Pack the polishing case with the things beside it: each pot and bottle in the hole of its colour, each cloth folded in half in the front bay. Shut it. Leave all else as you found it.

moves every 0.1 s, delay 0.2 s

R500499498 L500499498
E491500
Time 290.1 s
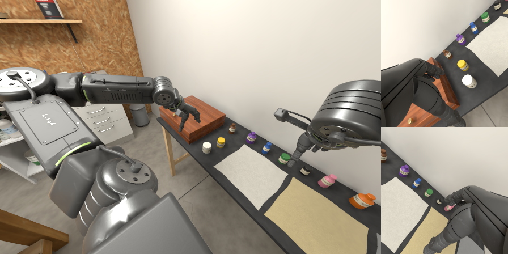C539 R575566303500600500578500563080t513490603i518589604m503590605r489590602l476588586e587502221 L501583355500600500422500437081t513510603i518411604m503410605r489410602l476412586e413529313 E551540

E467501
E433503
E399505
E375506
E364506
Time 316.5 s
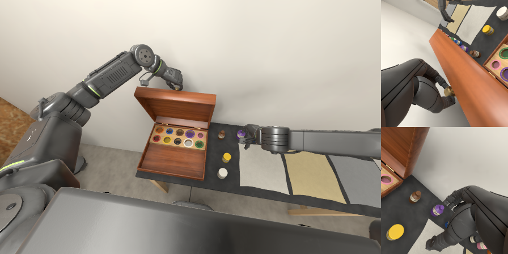C555 R563621319500600500514500599070t513498605i518581605m503581605r490581602l477579590e622544265 L486594372506593537401500516008t513475604i514448605m505463552r491464547l482465543e413565307 E508555

L501499499
L501499500
L501499502
L502498503
L502499505
L502499506
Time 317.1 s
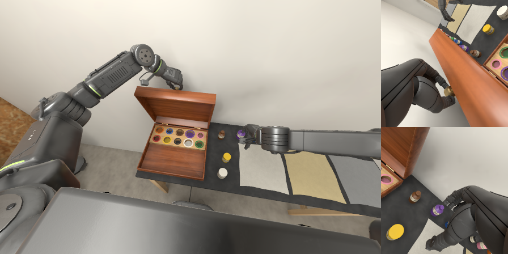C555 R563621319500600500514500599070t513498605i518581605m503581605r490581602l477579590e622544265 L486594373506593537401500516007t513475604i514448605m505463552r491464547l482465543e413565307 E508555

L502499506500500500500
L502499506
L502499506499500500500
L502499506
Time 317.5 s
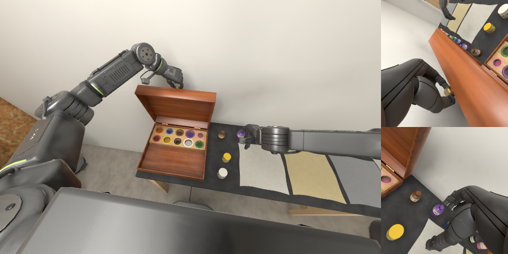C555 R563621319500600500514500599070t513498605i518581605m503581605r490581602l477579590e622544265 L486594375506593537401500516007t513475604i514448605m505463552r491464547l482465543e415565308 E508555

L502499506498500500500
L502499506498500501500
L503499507498500501500
L503499507498500501500
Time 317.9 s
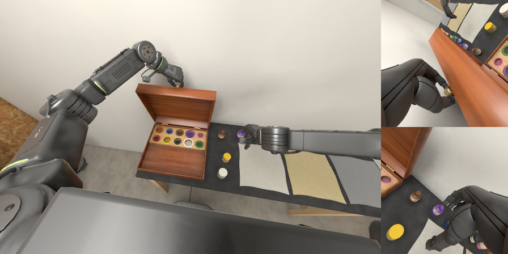C555 R563621319500600500514500599070t513498605i518581605m503581605r490581602l477579590e622544265 L487594377506593535401500516007t513475604i514448605m505463552r491464547l482465543e417564309 E508555

L502499507497500500500
L502499506
L502499506497500501500
L502499506
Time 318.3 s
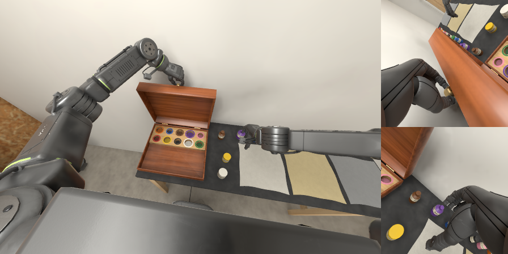C555 R563621319500600500514500599070t513498605i518581605m503581605r490581602l477579590e622544265 L487594380505594532401500516007t513475604i514448605m505463552r491464547l482465543e420564311 E508555

L503499506497500501500
L502499506
L502499505498500500500
L502499503t504469485i505527486
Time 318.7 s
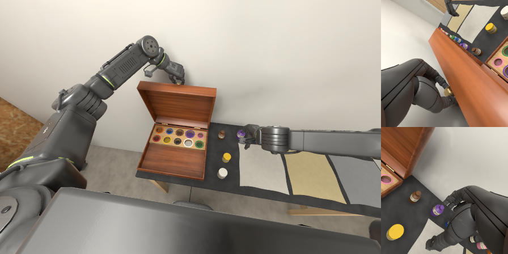C555 R563621319500600500514500599070t513498605i518581605m503581605r490581602l477579590e622544265 L487594382505596529401500516008t513475604i514448605m505463552r491464547l482465543e424563313 E508555

hold
hold
L501499499
hold
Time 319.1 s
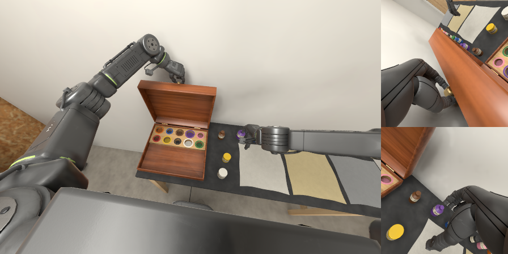C555 R563621319500600500514500599070t513498605i518581605m503581605r490581602l477579590e622544265 L488594383505596528401500516008t513475604i513448605m505463552r491464547l482465543e427562314 E508555

hold
hold
L500497498
hold
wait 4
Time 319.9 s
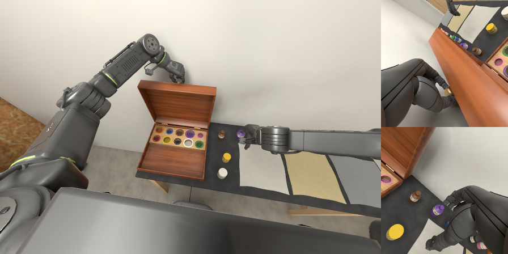C555 R563621319500600500514500599070t513498605i518581605m503581605r490581602l477579590e622544265 L487594384505596528401500516007t513475604i513448605m505463552r491464547l482465543e427562314 E508555

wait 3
L500499498t501483494i502514495
Lt500501500i500501500
Li500499500
Lt500501500i500499500
Lt500501500i500498500
Lt500502500i500497500
Lt500508500i500492500m500501504r500500502l500500501
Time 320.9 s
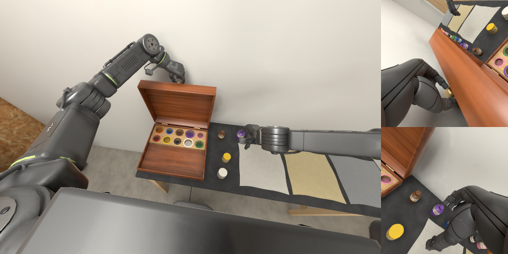C555 R563621319500600500514500599070t513498605i518581605m503581605r490581602l477579590e622544265 L487594384505596528401500516011t513478604i513446605m505463552r491464547l482465543e426562314 E508555

Li500492500m500500505r500501503l501502503
Li500492500m500500506r500502506l500502504
Lt500502500i500494500m500500505r500501503l500501502
Lm500500504l500500501
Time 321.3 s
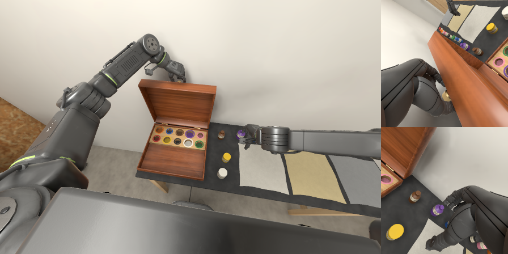C555 R563621319500600500514500599070t513498605i518581605m503581605r490581602l477579590e622544265 L487594384505596528401500516022t512485604i513438605m505463557r492465549l482466545e427562314 E508555

Lm500500503r500500502l500500501
hold
Ll500500501
Li501500500r500500502l501500501
Li500501500l501500501
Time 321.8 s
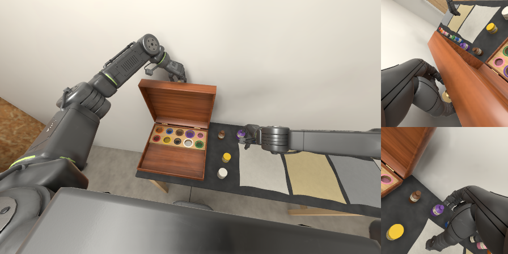C555 R563621319500600500514500599070t513498605i518581605m503581605r490581602l477579590e622544265 L487594384505596528401500516025t512486604i512434605m505463562r492466553l482467548e427562314 E508555

Lt500498500l501500502
Lt501492499i501508499m500500499l500500501
Lt501486498i501513498m500500497r500500497l500500498
Lt500502500i500500501m500500501r500500501l500500501
Li499494501m500500501r500500501
Lt499509501i499492501
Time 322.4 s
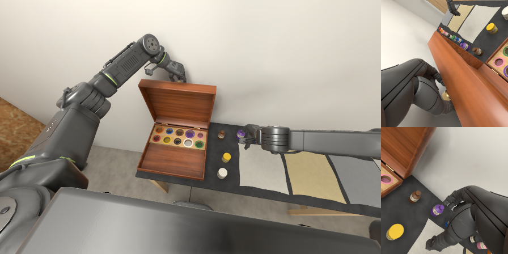C555 R563621319500600500514500599070t513498605i518581605m503581605r490581602l477579590e622544265 L487594384505596528401500516014t513479604i513441604m505463561r492466554l482467549e427562314 E508555

Lt500504500i500495500m500500501
Lt500501500
hold
hold
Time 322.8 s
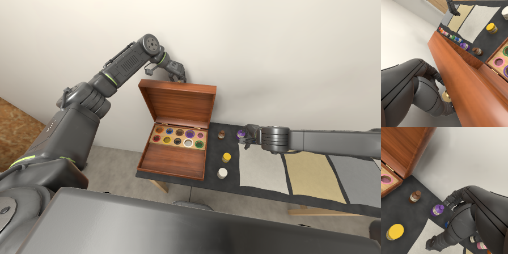C555 R563621319500600500514500599070t513498605i518581605m503581605r490581602l477579590e622544265 L487594384505596528401500516025t512486604i512434605m505463562r492466555l482467550e427562314 E508555

L501500499501500500500i501500500
L501499499503500500500i500501500
L501498500505500499500i500501500
L501496501507500499500i500501500
L501495501508500499500i500501500
L500494502509500499500i500501500
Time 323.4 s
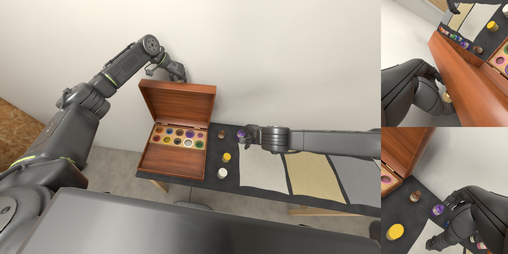C555 R563621319500600500514500599070t513498605i518581605m503581605r490581602l477579590e622544265 L488594384505595531401500516024t512486604i512435605m505463563r492466555l482467550e426562314 E508555

L500494502509500499500i500501500
L500494502510500498500
L501494502509500498500i500501500
L500494502509500498500
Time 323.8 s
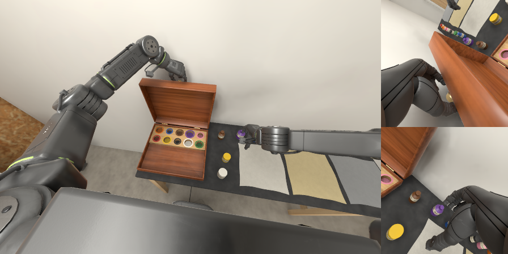C555 R563621319500600500514500599070t513498605i518581605m503581605r490581602l477579590e622544265 L488593386506592539401500516024t512486604i512435605m505463563r492466555l482467550e424563313 E508555

L500494502509500498500
L500493502509500499500
L500492501509500499500
L500491501508500499500
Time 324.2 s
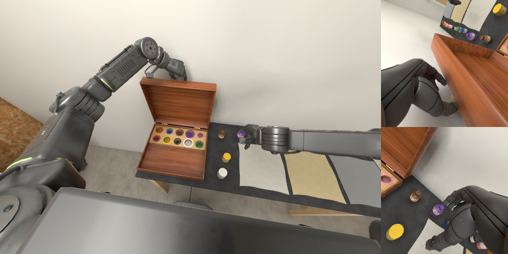C555 R563621319500600500514500599070t513498605i518581605m503581605r490581602l477579590e622544265 L488591387508587548401500516024t512486604i512436605m505463563r492466555l482467550e422564312 E508555

L499491500506500499500
L500491500505500499500
L500491499
L500491498
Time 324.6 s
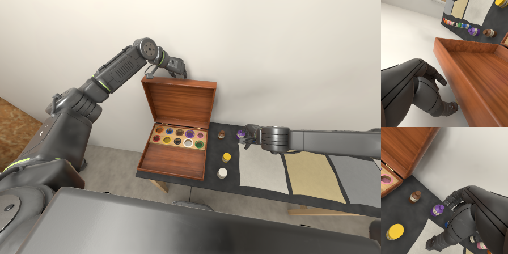C555 R563621319500600500514500599070t513498605i518581605m503581605r490581602l477579590e622544265 L489588388508583555401500515024t512486604i512436605m505463563r492466555l482467550e420564311 E508555

L499491497
L499490497
L499490496
L499490496
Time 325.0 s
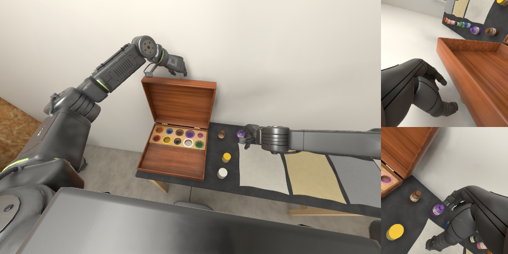C555 R563621319500600500514500599070t513498605i518581605m503581605r490581602l477579590e622544265 L489586388509582557401500515024t512486604i512436605m505463563r492466555l482467550e419564311 E508555

L499491496
L499492497
hold
hold
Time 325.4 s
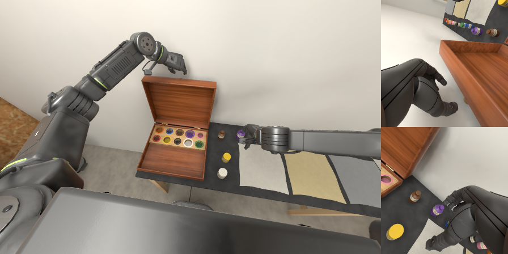C555 R563621319500600500514500599070t513498605i518581605m503581605r490581602l477579590e622544265 L488583387509582557401500515024t512486604i512436605m505463563r492466555l482467550e418563311 E508555

hold
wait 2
Lt500502501i501496501m500500504
Lt500510501i503488501m499496519
Lt500518500i505481500m499476536
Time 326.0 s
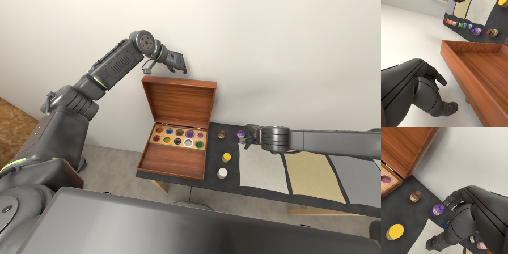C555 R563621319500600500514500599070t513498605i518581605m503581605r490581602l477579590e622544265 L488582387509582557401500515024t512486604i512436605m505463563r492466555l482467550e418562311 E508555

Lt500521499i505483499m499456536
Lt501516498i505488498m500457521
Li503493498m502469506
Lm501485500
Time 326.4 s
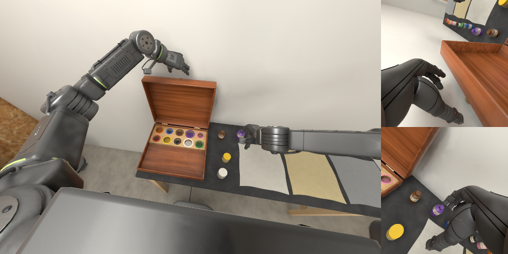C555 R563621319500600500514500599070t513498605i518581605m503581605r490581602l477579590e622544265 L488582387509582557401500515070t512506605i518415606m504432604r492466555l482467550e418562311 E508555

Lt500501500
hold
Rt500499500i500502500r500499500
Rt500496500i501504500m500503500r500485498l500497501
Rt500494499i502506500m501506500r501461484l503473500
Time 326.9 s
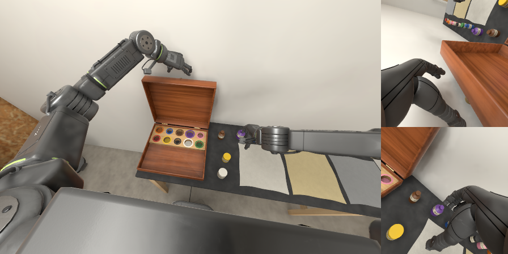C555 R563621319500600500514500599070t513498605i518581605m503581605r490581602l477579590e622544265 L488582387509582557401500515081t513511603i520412605m505410605r492466555l482467550e418562311 E508555

Rt500493499i502506500m502507500r502456463l505455483
Ri501504499m502506500r502472459l504461463
Rr501491474l501483463
hold
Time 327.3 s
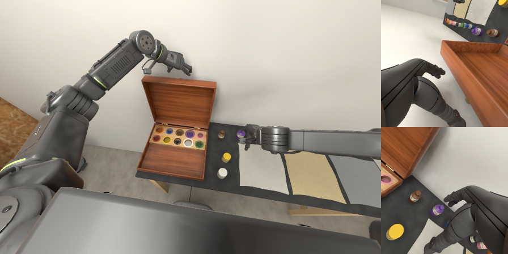C555 R563621319500600500514500599080t512491604i520588605m505587605r491537576l482540582e622544265 L488582387509582557401500515081t513511603i520412605m505410605r492466555l482467550e418562311 E508555

Rr500500498
Rt500507501i500497500m500497500r500500496l501501496 L500499498t500495501i500503501m500503500
R500500501t500509501i500495500m500492500 L500499495498500500500t500490501i500509500m500509500
R502500503t500508501i500497500m500495500e501504499 L499499490495499500500t500492502i500507501m500501500
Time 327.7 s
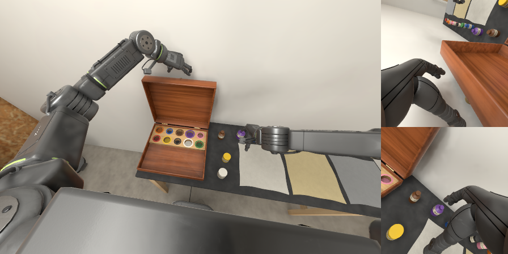C555 R563621319500600500514500599080t512490603i520587605m506590605r492534559l482533552e622544265 L488582387509582557401500515081t513511603i520412605m505410605r492466555l482467550e418562311 E508555

R504502508500498500500i501500499m500495500e502509498 L498499480489497501500t500491503i500502501m500503501r500500499l500500499
R507503512501497500500i501502498m500496500 L497499471484495501500t500503500i500500499m500503500r500501500l501500500
R508503515501496500500 L497498464480494501500t500502499i500502499r500500501
R510503517t500504501i500505499m500499500 L497498461478493501500t500502499i500501499m500504500r500500501
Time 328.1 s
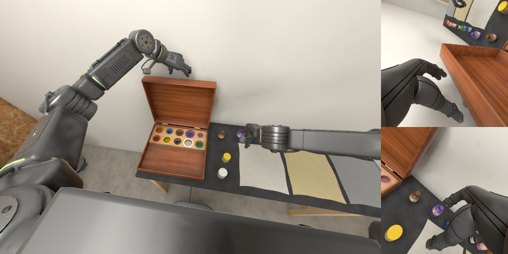C555 R564621321500600500513500599069t513499605i520580607m505583605r492534556l482533550e622545265 L488582384508585551401500514071t513500606i520418606m505415606r492466555l482467550e418562311 E508555

R510504517500497500500t500514501i500499501m500494500r500500498l500500499 L497498460477493501500t500498499i500502500m500504500e492490498
R510504517500497500500t500501500i500499500m500499500r500501500l500499500 L497500460477493502500t500497500e490486497
R509504517500496500500t500506500i500493501m500496500r500500499l500500499 L500502458477493501500t500497500e489483497
R509504518501496500500t501514499i500492500m500492499r500500498l500500498 L503505456477492501500t500488501i500506501m500506500r500500498l500500499e489485496
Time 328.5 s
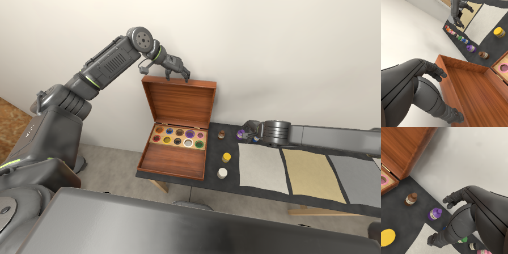C555 R567623326500600500510500600060t513507606i520582607m505578605r492534555l482533549e622547265 L487582372504595531400502506068t513501605i520421605m505421605r492466556l483467550e415560310 E508555

R509504518501496500500t501516499i500494499l501500498 L512511453479489501500t500499500i500501500m500501500r500500499l499500500e491491496
R510504517500497500500t500489499i500508497m500505500r500500501l500500501 L521517452482487500500t500495500i500502500m500503500e494497497
R510504517500497500500 L531524453488486500500t499504499i500497499m500498500r500500501e501505500
R510503517500497500500i500506498 L539529456493486500500e505514501
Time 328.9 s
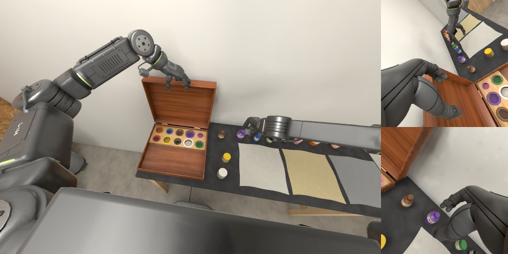C555 R570624332500600500505500600040t513518605i520571608m505570605r492534553l482533548e622546266 L489584358500600509400501496058t513495605i520425606m505425605r492466555l482467550e411556308 E508555

R510503518501496500500r500500501l500500501 L544533459497486500500l501500500e512519504
R510503518501496500500i500499500 L546534461499486499500t500502500
R510504518501496500500 L547535462500486499500
R510504517500496500500 L547535463500486499500
